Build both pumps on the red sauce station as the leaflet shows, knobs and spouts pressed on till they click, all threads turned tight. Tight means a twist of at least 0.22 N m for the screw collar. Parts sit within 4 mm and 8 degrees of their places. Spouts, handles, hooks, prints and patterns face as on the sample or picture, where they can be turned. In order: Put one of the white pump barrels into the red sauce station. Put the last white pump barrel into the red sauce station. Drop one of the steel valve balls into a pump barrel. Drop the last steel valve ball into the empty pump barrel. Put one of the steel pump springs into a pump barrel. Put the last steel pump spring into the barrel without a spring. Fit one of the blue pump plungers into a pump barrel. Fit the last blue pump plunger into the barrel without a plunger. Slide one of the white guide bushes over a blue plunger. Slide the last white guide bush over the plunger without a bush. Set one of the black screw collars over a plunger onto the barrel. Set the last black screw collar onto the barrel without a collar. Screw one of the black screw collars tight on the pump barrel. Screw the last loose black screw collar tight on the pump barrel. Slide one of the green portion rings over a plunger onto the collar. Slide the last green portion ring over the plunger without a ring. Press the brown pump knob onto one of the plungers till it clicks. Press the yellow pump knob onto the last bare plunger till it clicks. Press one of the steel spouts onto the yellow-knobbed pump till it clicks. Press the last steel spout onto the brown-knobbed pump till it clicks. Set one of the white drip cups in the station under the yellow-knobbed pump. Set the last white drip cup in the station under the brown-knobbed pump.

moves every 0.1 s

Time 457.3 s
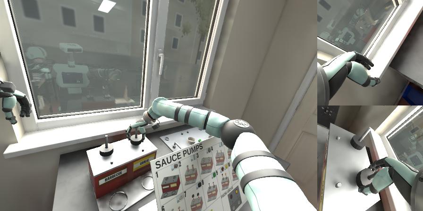C520 R482591370500600500402500520049t513508605i520568605m505569605e564546323 L393556337500600500525500403034t513484605i520438605m505437605e402535244 E468510

R500499499500523500500e502485497
R501499499500544499500t501521497i499490499m500490498
R501499498500553500500
R500499498500554500500
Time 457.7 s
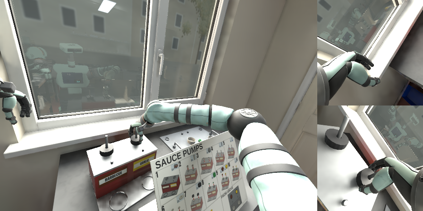C520 R483591370500600499433500575047t512510605i521569605m505570605e565536320 L393556337500600500525500403034t513484605i520438605m505437605e403535244 E468510

R500499498500555500500t502519497m500489498
R500499498501555500500
R500499498501555499500
R500499498500555499500e444489494
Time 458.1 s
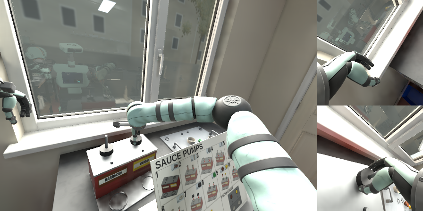C520 R482592371499600500511500599047t513510605i521569605m505569605e550527318 L393556337500600500525500403034t513484605i520438605m505437605e403535244 E468510

R500499498500555499500
R501499498500555499500
R501499498500555499500
R500498498500551499500t501515498i499492499m500492498
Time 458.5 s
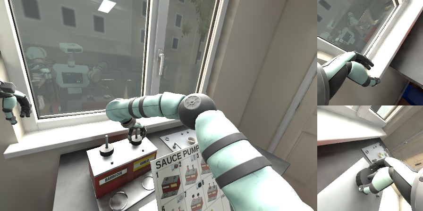C520 R483592371500600500581500559048t514509605i521568605m505569605e527527315 L393556337500600500525500403034t513484605i520438605m505437605e403535244 E468510

R500498497500531499500t500505500i500497500m500497500
R500498497500511500500t500499500i500501500m500501500
Ri500501500m500501500
R501499497500495500500t500498500i500502500m500502500
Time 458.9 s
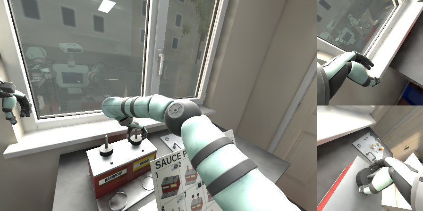C520 R483592371500600500590500543051t513508605i521570605m505571605e518531313 L393556337500600500525500403034t513484605i520438605m505437605e402535244 E468510

R501499498500476500500t500498500i500502500m500502500
R501499498500456500500t500495500i499505500m500505500
R500498498500447500500
R501498499500445500500t500497500m500503500
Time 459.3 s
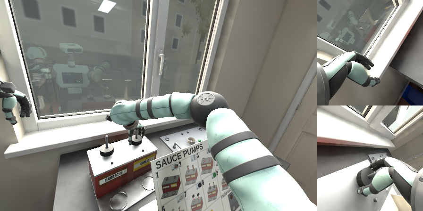C520 R482592371501600500545500589060t513503605i520575606m505576605e534525316 L393556337500600500525500403034t513484605i520438605m505437605e403535244 E468510

R501498499499445500500
R501499499499445501500t500502500i500498500m500497500
R501499499500446501500t500504500i500496500m500495500
R501498499500446501500i500496500
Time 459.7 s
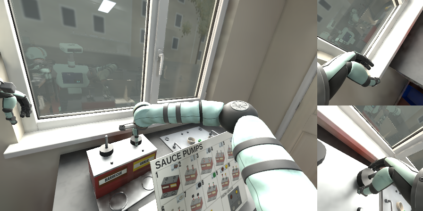C520 R482592370501600500464500593056t513505605i520573605m505573605e556530319 L393556337500600500525500403034t513484605i520438605m505437605e402535244 E468510

R501498499499445500500t500504500i500496500m500495500
R501499500500449501500t499504500i500495500m501500500
R501499500500469502500t499504500
R500498500500490501500t500499500i500495500
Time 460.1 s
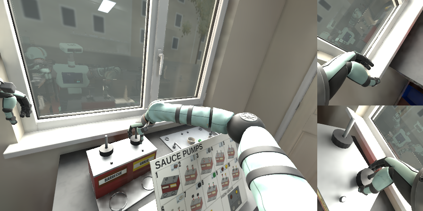C520 R482592370500600500419500558051t513508605i520570605m506572605e566539320 L393556337500600500525500403034t513484605i520438605m505437605e402535244 E468510

R500498499500498500500t500504500i500498500m500497500
R500498498t500512499i499495500m499493499
Rt500520497i499492499m499490498
Rt500520497i499491499
Rt501520497i499489499m500490498
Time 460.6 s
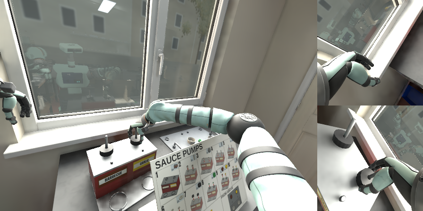C520 R482592370500600500418500557048t513510605i520569605m505570605e566539321 L393556337500600500525500403034t513484605i520438605m505437605e402535244 E468510

R500498499500513500500
R500499498500535500500e486481497
R500499498500549500500m500490498
R500499498500554500500
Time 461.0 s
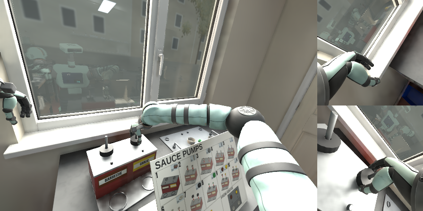C520 R482592371500600500450500587047t513510605i520569606m505570605e561533320 L393556338500600500525500403034t513484605i520438605m505437605e402535244 E468510

R500499498500555500500
R500498499500555499500e448486495
R500498498500555499500
R501499498500555499500
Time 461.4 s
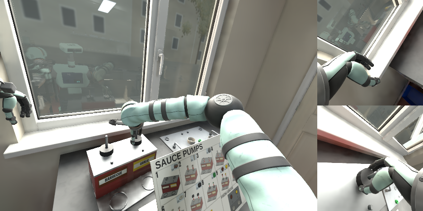C520 R482592371499600499520501598047t513510605i520569606m506570605e542526318 L393556337500600500525500403034t513484605i520438605m505437605e403535244 E468510

R501499498500555499500
R501499498500555499500
R500498497500542499500t500510499i499495499m500495499
R500498497501520500500t499500500i500501500m500500501
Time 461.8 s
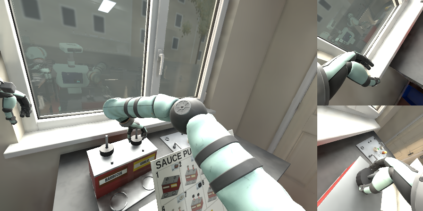C520 R483592371500600500588500548048t513510605i520569606m506570605e520531313 L393556337500600500525500403034t513484605i520438605m505437605e403535244 E468510

Rt500499500m500501500
R501498497500500500500t501498500i500501500m500501500
R501498497500489500500t501498500i500502500m500501499
R501499498500470500500t501497500i500502500m500502500
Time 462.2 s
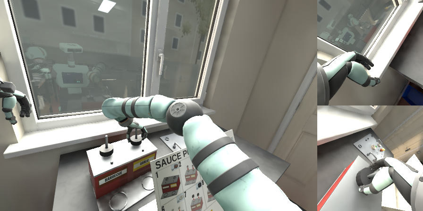C520 R483592370500600500587500549052t513508605i521572605m506573605e521530314 L393556337500600500525500403034t513484605i520438605m505437605e403535244 E468510

R501499499500457500500t500495500i499505500m500505500
R501498499500453500500i499504500e542490508
R501498499500453500500i499502500m499502500
R501499499499453500500m499499500
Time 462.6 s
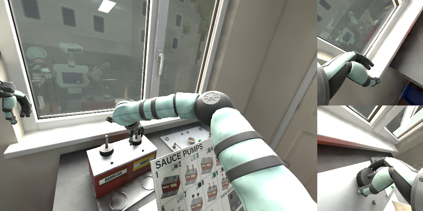C520 R482592370500600500536499593061t513503605i520576606m506577605e539525317 L393556337500600500525500403034t513484605i520438605m505437605e403535244 E468510

R501499499499453500500t500505500i500496500m500495500
R501498499500453501500t500505500m500495500
R501498499500453501500i500496500m500495500
R501499499499453501500t500504500i500496500m500495500
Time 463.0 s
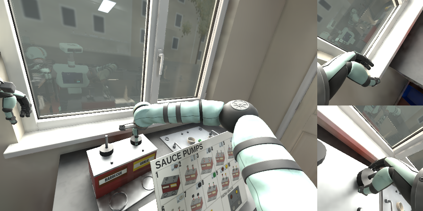C520 R482592370501600500474500596054t513507605i520573606m505573605e558531319 L393556337500600500525500403034t513484605i520438605m505437605e402535244 E468510

R501499500500464501500t499504500i500496500m500499500
R501498500500483501500t499504500i500496500m500501500
Rt499503500i500499500m500498500
R500498499500500500500t499511499i500496500m500494499
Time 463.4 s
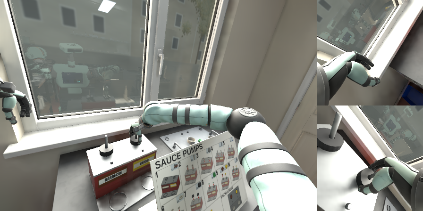C520 R482592370500600500436500577051t514508605i520570606m505572605e564535320 L393556337500600500525500403034t513484605i520438605m505437605e402535244 E468510

Rt500518497i500492499m500490498
Rt500520497i500491499
R501499499500511500500t499521497i499490499m500490498e491495500
R500499499500531500500
